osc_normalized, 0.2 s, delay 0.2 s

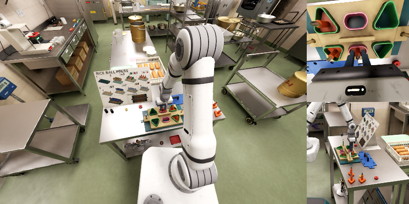R 470 101 64, 0 0 -100, -27 96 0, 22. Camera -1 154 735, 62 3 -78, 5 -100 0

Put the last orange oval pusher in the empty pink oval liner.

[-0.005, -0.006, 0.072, 0.000, 0.000, 0.000, 0.35]
